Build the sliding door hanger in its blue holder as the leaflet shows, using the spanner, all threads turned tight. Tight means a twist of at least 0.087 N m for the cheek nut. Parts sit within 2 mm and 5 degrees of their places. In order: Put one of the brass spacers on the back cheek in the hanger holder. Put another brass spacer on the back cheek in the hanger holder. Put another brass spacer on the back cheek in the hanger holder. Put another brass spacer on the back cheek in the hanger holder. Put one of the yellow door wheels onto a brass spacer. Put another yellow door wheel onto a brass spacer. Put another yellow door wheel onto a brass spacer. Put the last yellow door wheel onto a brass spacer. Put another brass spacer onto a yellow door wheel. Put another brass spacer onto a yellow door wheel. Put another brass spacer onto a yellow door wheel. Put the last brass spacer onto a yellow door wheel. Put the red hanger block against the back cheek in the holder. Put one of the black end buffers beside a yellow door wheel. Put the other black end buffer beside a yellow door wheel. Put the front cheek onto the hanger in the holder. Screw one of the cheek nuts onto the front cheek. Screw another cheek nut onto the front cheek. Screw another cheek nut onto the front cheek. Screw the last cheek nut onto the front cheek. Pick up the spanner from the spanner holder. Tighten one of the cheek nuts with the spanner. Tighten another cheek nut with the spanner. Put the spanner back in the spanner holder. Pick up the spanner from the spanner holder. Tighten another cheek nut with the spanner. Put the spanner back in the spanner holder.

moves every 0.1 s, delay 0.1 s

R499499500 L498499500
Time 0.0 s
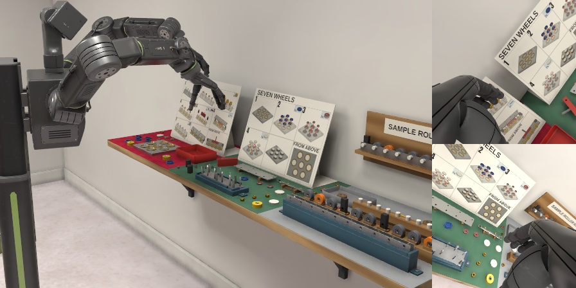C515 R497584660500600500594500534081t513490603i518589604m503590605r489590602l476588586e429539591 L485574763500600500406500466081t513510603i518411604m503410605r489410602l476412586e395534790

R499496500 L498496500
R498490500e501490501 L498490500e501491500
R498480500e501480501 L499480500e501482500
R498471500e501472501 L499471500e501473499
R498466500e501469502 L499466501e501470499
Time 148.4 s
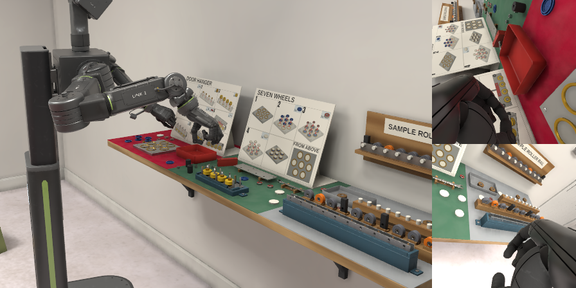C515 R499605622500600499600500493012t514522591i514557592m506536562r492534555l482533550e406576598 L458636801540577550422499562000t515466591i516456592m506464562r492466556l482467550e378572849

Li501504498m500500497
Lm500500497l500500498
Lr500500498l500500498
L499500501500500500500m500500498l500499498
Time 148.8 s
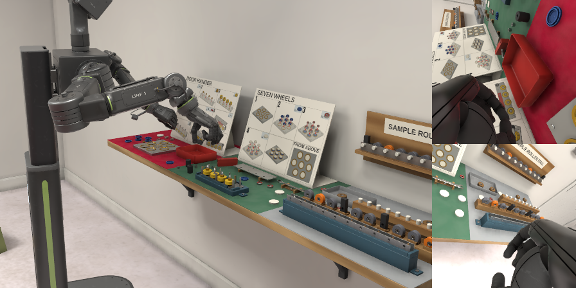C515 R498605622500600500600500493012t514522591i514557592m506536562r492534555l482533550e406576598 L460635797541577549423500564000t515466590i516457591m506464559r492466553l482467548e385573848

Lr500499498
L499500500
L497500503497505503500
L494501507493512507500
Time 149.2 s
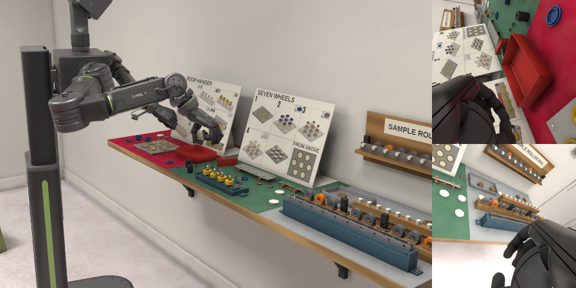C515 R499605622500600500600500493012t514522591i514557592m506536562r492534555l482533550e406576598 L460635797541577549423500564000t515466590i516457591m506464558r492465551l482466546e385573848

L492502512489519512500i500502499
L490502514487523514500t500498499e471479504
L490501514486524515500
L491500514486524514500
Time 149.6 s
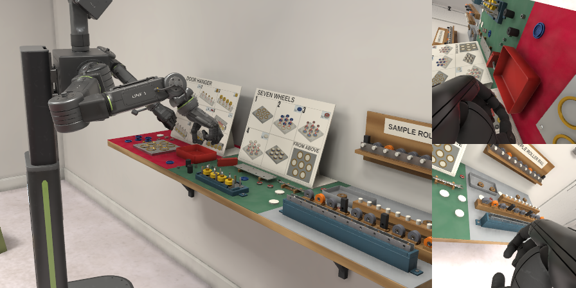C515 R499605622500600500600500493012t514522591i514557592m506536562r492534555l482533550e406576598 L457637799538586534437497577000t514466590i516457591m506464558r492465551l482466546e378568849

L494499515488522514500e506466498
L497498516491519513500
L497498515492519513500
L496499513492520515500e508510500
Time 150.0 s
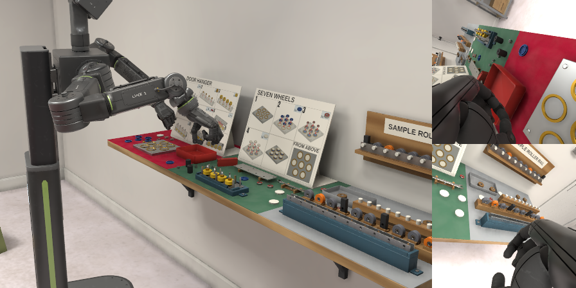C515 R499605622500600500600500493012t514522591i514557592m506536562r492534555l482533550e406576598 L455638803530594517457498590000t514466590i516457591m506464558r492465551l482466546e377559849

L494500511491522520500e515518500
L495500510490521523500i500501499e523519499
L497499506492516521500t500499499e528512497
L499499503494509517500i501501499e524507497
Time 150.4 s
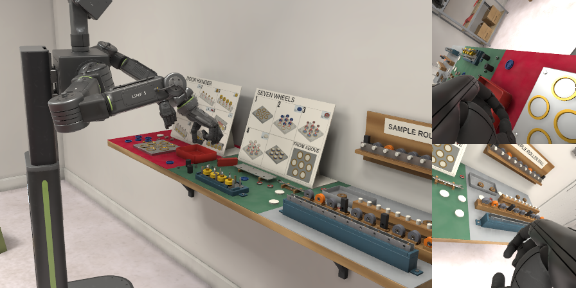C515 R499605622500600499600500493012t514522591i514557592m506536562r492534555l482533550e406576598 L453639807512599504477499597000t514466590i516457591m506464558r492465551l482466546e380563849

L499499500
hold
Li500502499
Lt501498499
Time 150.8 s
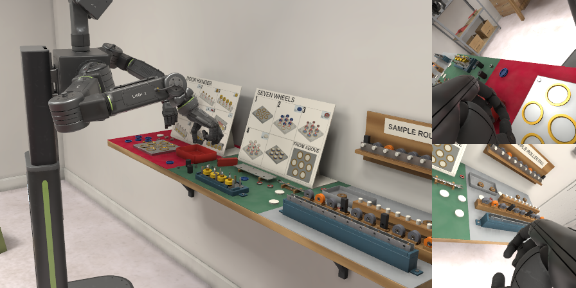C515 R499605622500600500600500493012t514522591i514557592m506536562r492534555l482533550e406576598 L453638807501600500483500598000t514467590i517457591m506464558r492465551l482466546e386564848

hold
hold
Lt500498499
hold
L499500501
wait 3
L494497506500495500500
L489493513500490500500
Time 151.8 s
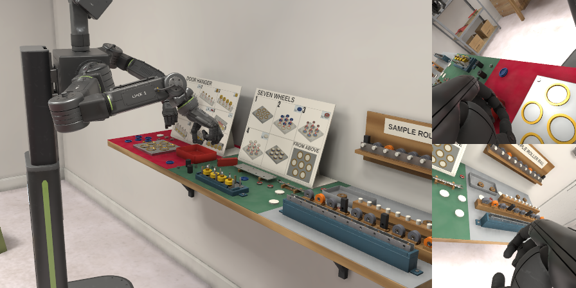C515 R499605622500600500600500493012t514522591i514557592m506536562r492534555l482533550e406576598 L453639807500600500482500598000t515466590i516457591m506464558r492465551l482466546e386564848

L483489521500483500500
L478485527500477500500
L473481535500471500500
L469478541499466500500
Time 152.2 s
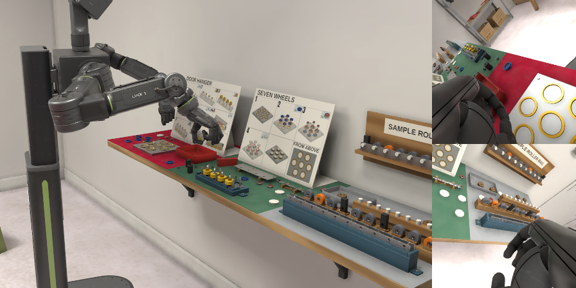C515 R499605622500600500600500493012t514522591i514557592m506536562r492534555l482533550e406576598 L448635814500600500465500594000t515466590i516457591m506464558r492465551l482466546e377564849

L465476546499462500500t500497499i500502499
L463475549499459500500
L463475550500458500500
L463475549500459501500t500498499e437520477
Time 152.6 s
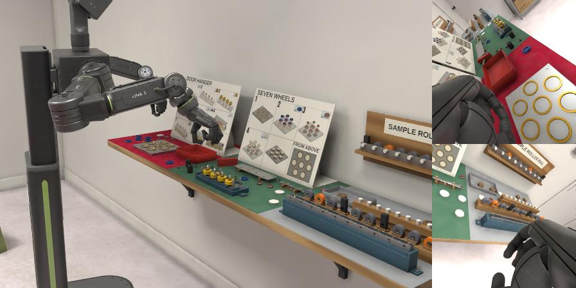C515 R499605622500600500600500493012t514522591i514557592m506536562r492534555l482533550e406576598 L438628828500600500432501573000t514466590i516457591m506464558r492465551l482466546e355567848

L467477544500463501500e448520477
L471480539500468500500
L476484532500473500500
L481487526500479500500
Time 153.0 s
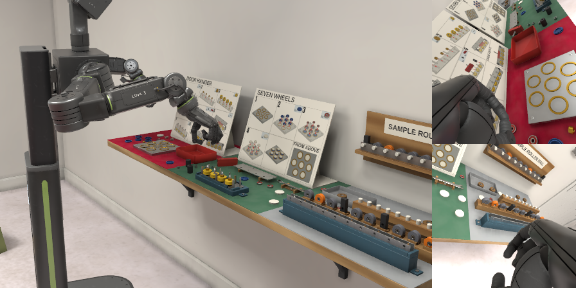C515 R498605622500600500600500493012t514522591i514557592m506536562r492534555l482533550e406576598 L429621841501600499409501542000t514466590i516457591m506464557r492465551l482466546e337572841

L487491517500486501500
hold
hold
L499499501501499500500
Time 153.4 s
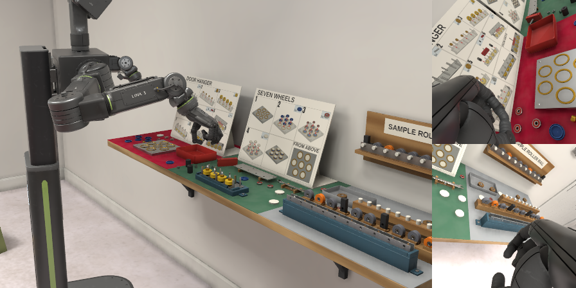C515 R498605622500600500600500493012t514522591i514557592m506536562r492534555l482533550e406575598 L425619847500600499404500527000t514466590i516457591m506464557r492465551l482466546e332575838

hold
Lt501499499
hold
hold
Lt500498499
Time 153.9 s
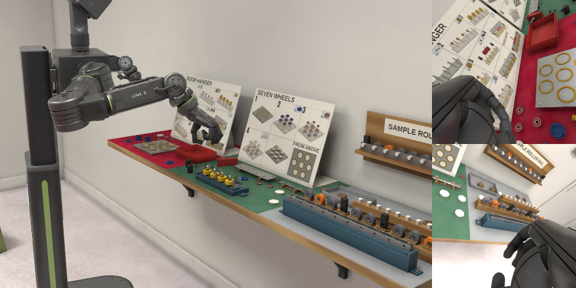C515 R498605622500600499600500493012t514522591i514557592m506536562r492534555l482533550e406575598 L425619847500600500404500527000t515467590i516457591m506464557r492465551l482466546e331575838

L500500499
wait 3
Li500501499
Lt500501503i499498503
Lt500514512i497482513m500500501r500500501
Lt495530515i495464514m500500502r500500502l500500501
Lt500538510i498460507m500499503
Lt500528502i500474500m500500504r500500502l500500502
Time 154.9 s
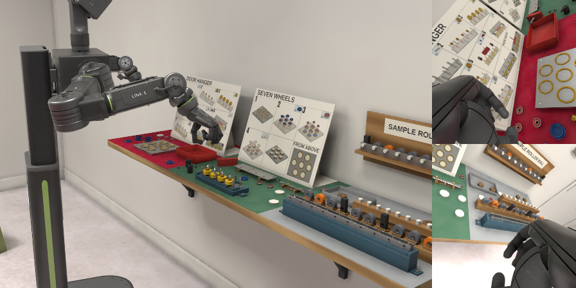C515 R498605622500600499600500493012t514522591i514557592m506536562r492534555l482533550e406575598 L425619847500600500404500527016t514480602i513439604m506464558r492465552l482466546e332575838

Lt501515498
Lt500507498i501496499r500500502
Lt499504499l500500501
hold
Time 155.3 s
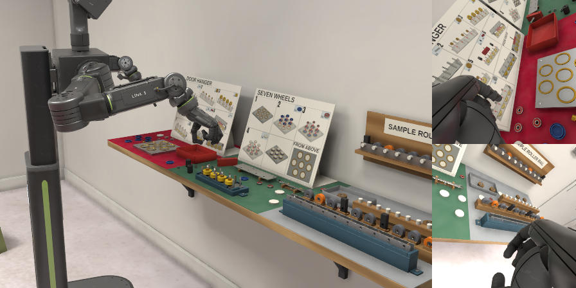C515 R498605622500600499600500493012t514522591i514557592m506536562r492534555l482533550e406575598 L425619847500600500404500527058t513508604i513412604m506464562r492465554l482466548e332575838

Lr500501501
Ll501501501
L500502498501502500500t500491501i499505501
L500509495502508499500t500485501i499510501
L499516491506514498500t500485501i500512501
L498523487510520496500t500488500i500507499
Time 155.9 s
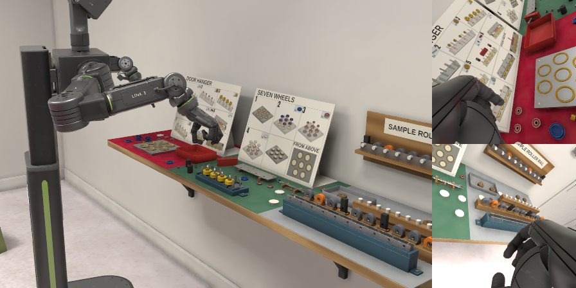C515 R498605622500600500600500493012t514522591i514557592m506536562r492534555l482533550e406575598 L425620846501600501405500531044t512499604i512422607m506464562r492466555l482467550e332575838

L497527485515523493500t500487500
L497530483517526491500t500487500i500504499
L496532482519528488500t500489500i500510500e489507492
L495535481519530486500t500492500i500511500e488508491
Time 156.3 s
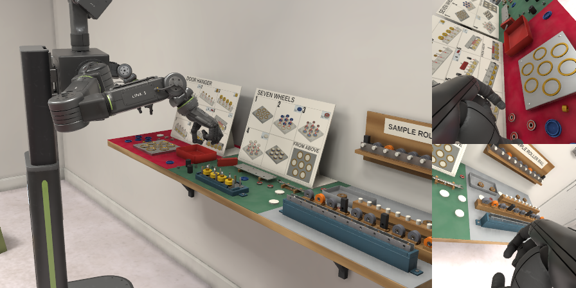C515 R498605622500600499600500493012t514522591i514557592m506536562r492534555l482533550e406575598 L425628842509598515415500553025t512484605i512429606m506464562r492466555l482467550e331575837

L495536481519531483500t500498500i500511500e491502493
L495536481518530482500t500498500e494496496
L495534483516529482500i500504499e497493499
L495532484514527482500t501493499i501506499m500500498r500500498l500500499e499496500
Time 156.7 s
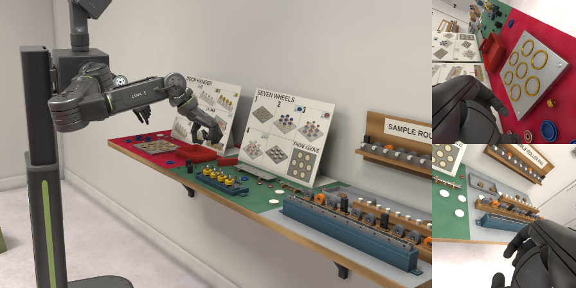C515 R498605622500600500600500493012t514522591i514557592m506536562r492534555l482533550e406576598 L424639837533591526436501577015t512480605i513441606m506464562r492466555l482467550e328576835

L495530487511525483500t500499500i500501500m499500500r499500500l500500501e502502501
L496527489509522485500l500500501e504505502
L497524491506519488500m500500501r500500501l500500501e507506504
L498520492504517492500e511503507
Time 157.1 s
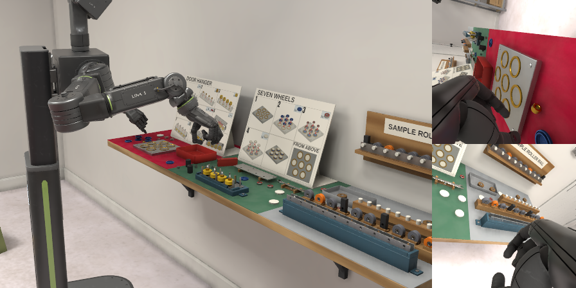C515 R498605622500600500600500493012t514522591i514557592m506536562r492534555l482533550e406576598 L424648832555580525458501591011t513478605i513443605m505464562r491466555l482467550e328576835

L498517493502515496500
L498515494501513498500
L499512495501511500500
hold
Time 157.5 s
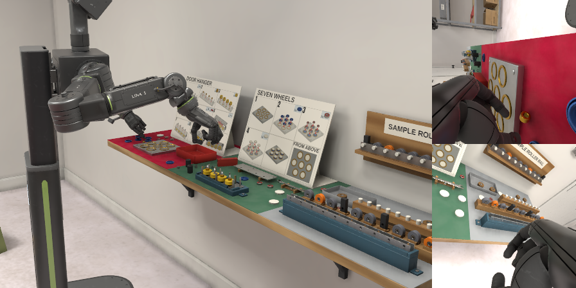C515 R498605622500600500600500493012t514522591i514557592m506536562r492534555l482533550e406576598 L423653830562576517473500596012t512478605i513443605m505464562r492466556l482467550e331577837

L500503499500504500500
hold
hold
L499500499
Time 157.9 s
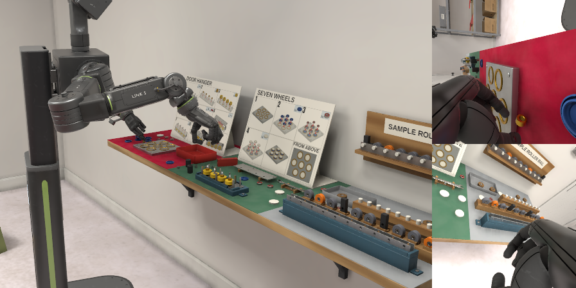C515 R498605622500600500600500493012t514522591i514557592m506536562r492534555l482533550e406576598 L423654829563577514477500597012t512478605i513443605m505464562r492466556l482467550e333577838

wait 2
L500504499
L500508499
L500510500
L499511500
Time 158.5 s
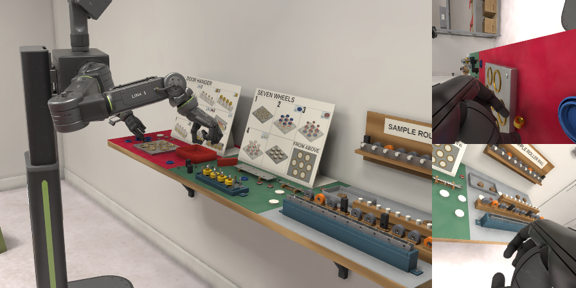C515 R498605622500600500600500493012t514522591i514557592m506536562r492534555l482533550e406576598 L423656829563576514478500597012t512478605i513443605m505464562r492466556l482467550e334576839

L499509500
L499506500
hold
hold
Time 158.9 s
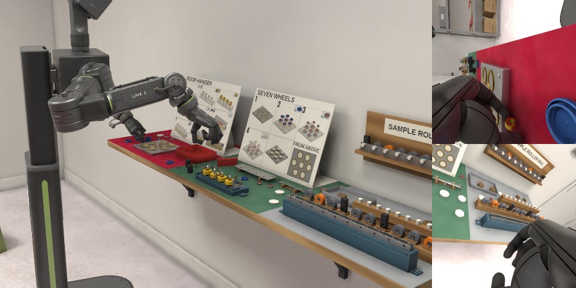C515 R498605622500600499600500493012t514522591i514557592m506536562r492534555l482533550e406576598 L423658829563576514477501597012t512478605i513444605m505464562r492466556l482467550e338574841

hold
hold
Lt500496500i500502500
Lt500494500i500505500
Lt500494500
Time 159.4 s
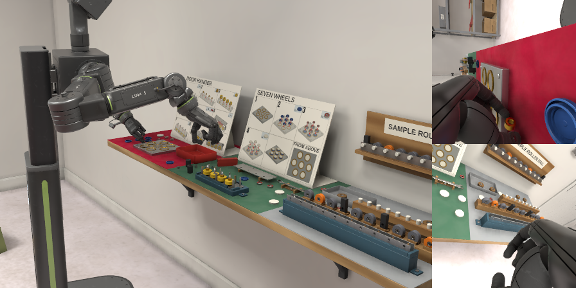C515 R498605622500600500600500493012t514522591i514557592m506536562r492534555l482533550e406576598 L423658829563577514478501597010t513477605i513445605m505464562r492466556l482467550e338574841

Lt500495500i500505500
Lt501495500i501505500
Lt500498499i500502499
Lt501495498i501505498m500500499r500500499l500500499
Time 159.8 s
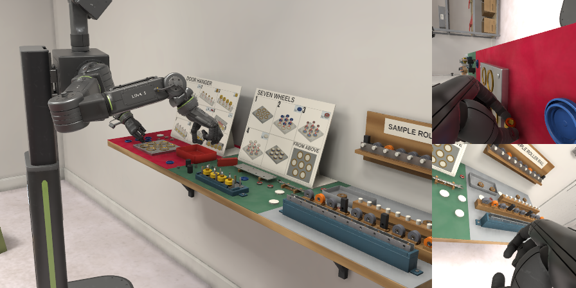C515 R498605622500600500600500493012t514522591i514557592m506536562r492534555l482533550e406576598 L423658829563577514478500597004t512472605i513449606m505464562r492466556l482467550e338574841

Lm500500498r500500498l500500498
L500500500t501494499i501506499m500500497r500500497
Lm500500497l501500498
hold
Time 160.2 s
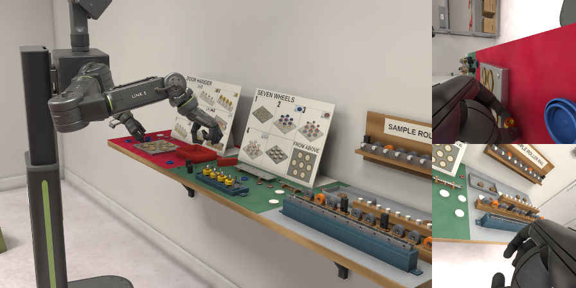C515 R498605622500600500600500493012t514522591i514557592m506536562r492534555l482533550e406576598 L423658829563577514478500597003t512472605i513449605m506464560r492466553l482467548e338574841

Lm500500498r500499498l500499498
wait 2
L500497500
L500494500500500501500
L499492500499500507500
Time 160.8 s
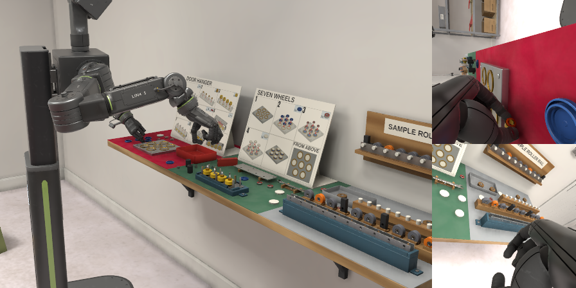C515 R498605622500600500600500493012t514522591i514557592m506536562r492534555l482533550e406576598 L423658829563577514477500597003t513472605i513449606m506463558r492465551l482466546e338574841

L497492500497500514500
L496494499495500520500
L496496500494500523500
L496497500494500524500
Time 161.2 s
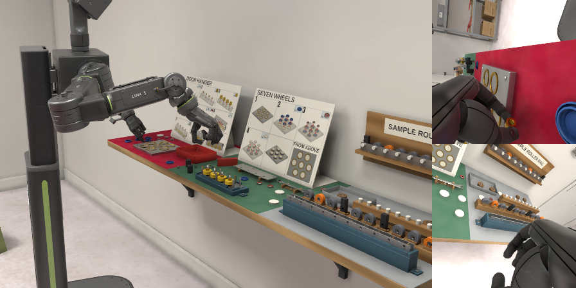C515 R498605622500600500600500493012t514522591i514557592m506536562r492534555l482533550e406576598 L422656829552585512478500597003t513472605i513449606m506463558r492465551l482466546e339572842

L496498500494500524500
L495498500495500524500
L495499500495500524500
L495499500495500524500
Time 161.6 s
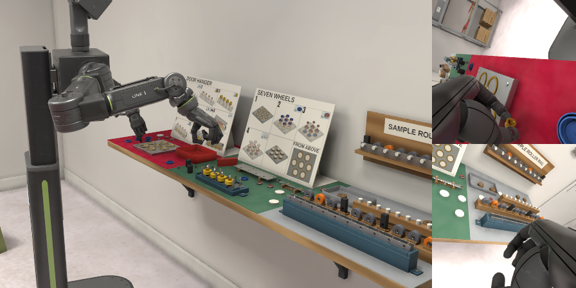C515 R499605622500600499600500493012t514522591i514557592m506536562r492534555l482533550e406576598 L420656829529596506478500597003t513472605i513449606m506463558r492465551l482466546e345571844

L496499499494500524500
L496499500494500525500
L496499499494500525500
L496500499494500525500e530504505
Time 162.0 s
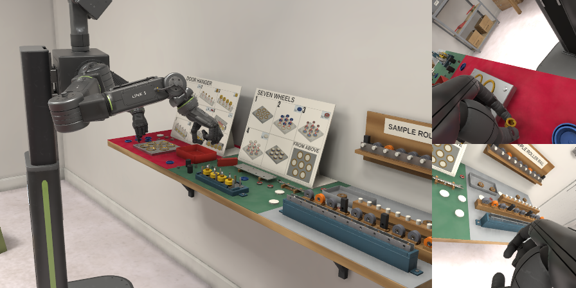C515 R499605622500600499600500493012t514522591i514557592m506536562r492534555l482533550e406576598 L418656829504600501478500597003t513472605i513449606m506463557r492465551l482466546e353570847

L495500499494500524500e530506505
L495500499494500524500e531506504
L495501499495500523500e531506503
L497503500496500517500e526504502
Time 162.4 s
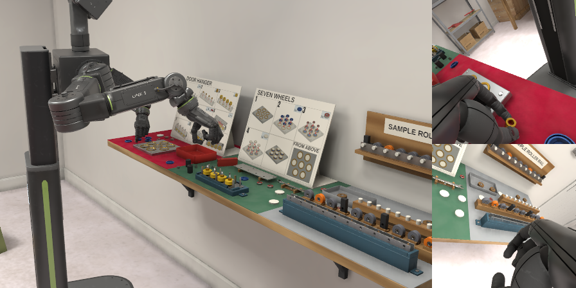C515 R499605622500600499600500493012t514522591i514557592m506536562r492534555l482533550e406576598 L416656828478597495478500597003t513472605i513449606m506463557r492465551l482466546e362572848

L498505500
L499506500
hold
L499503500
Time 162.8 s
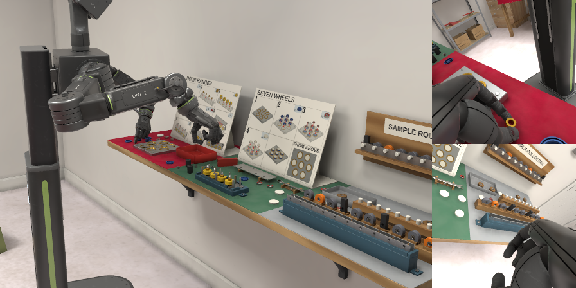C515 R499605622500600499600500493012t514522591i514557592m506536562r492534555l482533550e406575598 L415658828467594492478500597003t513472605i513449606m506463557r492465551l482466546e369573849

L499501500
hold
hold
Lt500497499i500503499
L499499500t499500500i500501500
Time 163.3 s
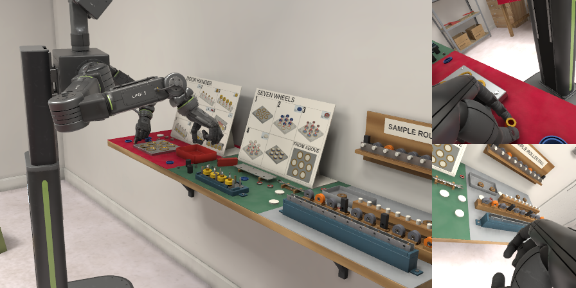C515 R499605622500600500600500493012t514522591i514557592m506536562r492534555l482533550e406575598 L415658828467594492478500597003t513472605i513449606m506463557r492465551l482466546e369573849

L499498500t500501500i500499500
L499497500t500502500i500498500
L499493500t500502500i500498500
L499488499500500499500t500503500i499497500
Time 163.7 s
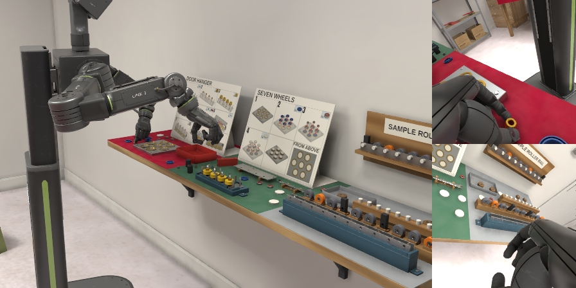C515 R499605622500600499600500493012t514522591i514557592m506536562r492534555l482533550e406575598 L415658828467594492478500597005t512474605i513448606m506463557r492465551l482466546e369573849

L498480499501500496500t500507500i499493500m500500502r500500502l500500501
L498474499502500491500t501508499i500492499m500501503r500501502
L497471499504500485500t500506499m500500504r500501503l500500501
L496470499505500480500i500497500m500500502r500500502l500500501
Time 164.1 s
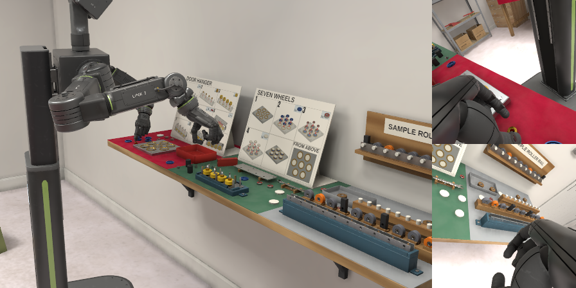C515 R499605623500600499600500493012t514522591i514557592m506536562r492534555l482533550e406575598 L415653828470595493478500597014t513480605i512442606m506464559r492466552l482466547e365571849

L495471499506500477500t500501500m500499502r500500502l500500501
L495474499505500477500l501501503
L496481499504500483500i500501500
Lt500499500
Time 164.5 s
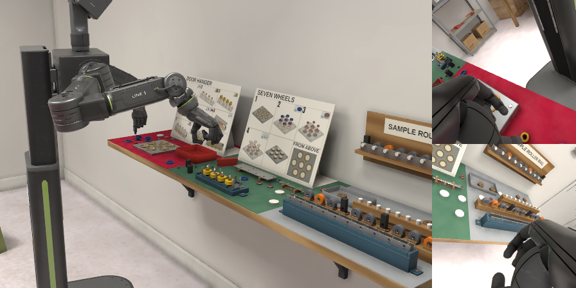C515 R499605622500600500600500493012t514522591i514557592m506536562r492534555l482533550e406575598 L415644828491600498478500597019t513483604i513439606m506463562r492466555l482466549e350569846

hold
hold
hold
hold
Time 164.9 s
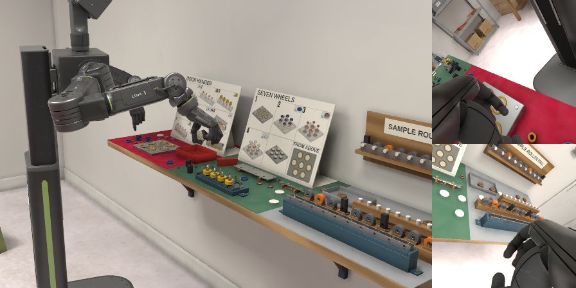C515 R498605622500600500600500493012t514522591i514557592m506536562r492534555l482533550e406575598 L415642828500600500478500597018t513482604i513439606m506463562r492466555l482467550e345569845

B499501501
B495506510
B487515527
B478526545
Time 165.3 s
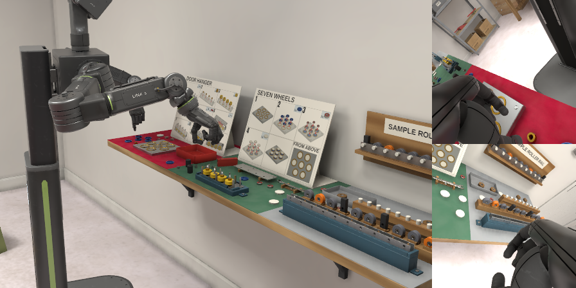C515 R499606624500600500600500494012t514522591i514557592m506536562r492534555l482533550e406575598 L413642828500600500477500597018t513482604i513439606m506463562r492466555l482467550e343569845

B471533558
B467536563
B469534560
B475528550
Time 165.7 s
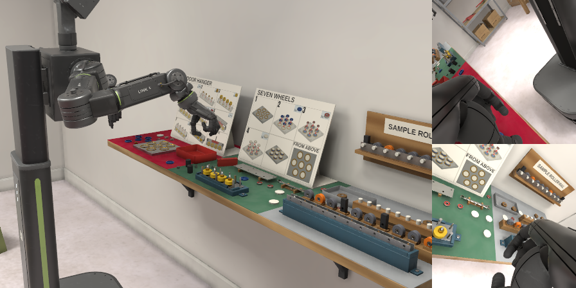C515 R496605651500600499600500509012t514522591i514557592m506536562r492534555l482533550e409576612 L381642841500600500463500593018t513482604i513439606m506463562r492466555l482467550e310569846

B483519534
hold
hold
hold
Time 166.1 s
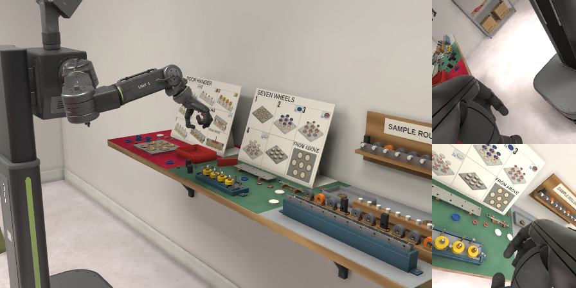C515 R491605669501600499598500519012t514522591i514557592m506536562r492534555l482533550e409575621 L357642846500600500453500588018t513482604i513439606m506463562r492466555l482467550e287569844

hold
hold
hold
hold
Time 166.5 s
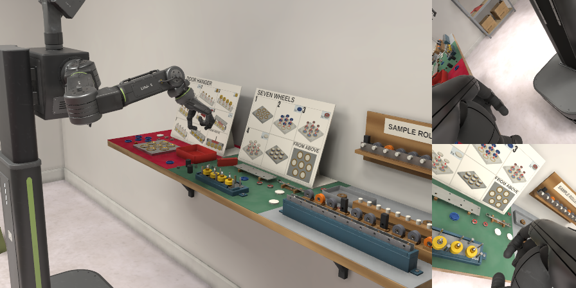C515 R493605668500600500598500519012t514522591i514557592m506536562r492534555l482533550e410575621 L359642845500600500453500588018t513482604i513439606m506463562r492466555l482467550e287569844

hold
R499501502500499500500
R492505514500494500500t499495500i499506499
R485509528500488500500
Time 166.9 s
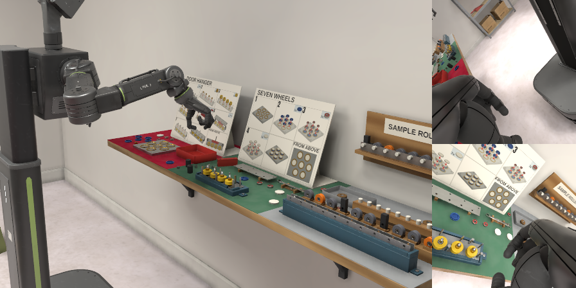C515 R492605669500600500598500519012t514522591i514557592m506536562r492534555l482533550e409575621 L359642845500600500453500588018t513482604i513439606m506463562r492466555l482467550e287569844

R479513540500483500500
R476515546500480500500i500502500e507500502
R473517552501479500500e510501503
R471519557501478500500e516498504
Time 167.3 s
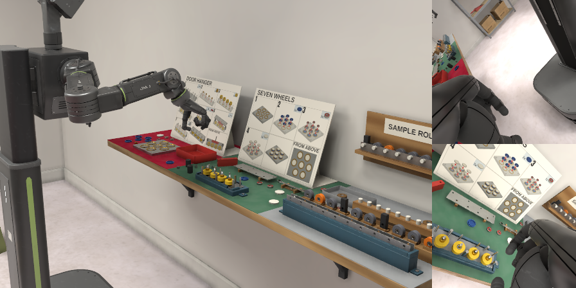C515 R488609678500600499595500533020t513517591i514563591m506536562r492534555l482533550e410575621 L358642845500600500453500588018t513482604i513439606m506463562r492466555l482467550e287569844

R468520561501478500500e523495507
R467521564501478501500e530493509
R466521565501479501500e537493514
R466521565501480501500
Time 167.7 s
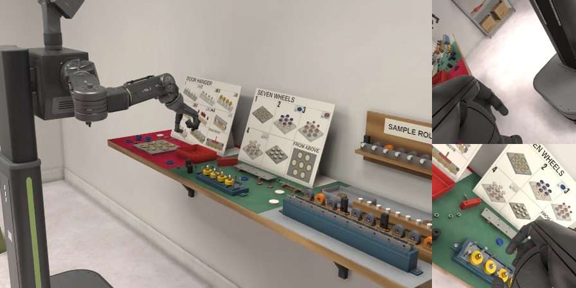C515 R479615696501600499585500553020t513517591i514563591m506536562r492534555l482533550e416574622 L358642845500600500453500588018t513482604i513439606m506463562r492466555l482467550e287569844

R466522565501482500500
R466522565501484500500
R465522565501485500500
R465522565501486500500
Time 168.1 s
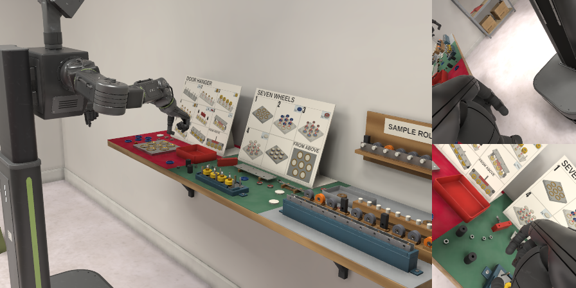C515 R470621716501600499573500569020t513517591i514563591m506536562r492534555l482533550e431570629 L358642846500600500453500588018t513482604i513439606m506463562r492466555l482467550e287569844

R465521565501487500500
R466522565501489500500
R466521566501490501500e559495580
R466522566501491501500
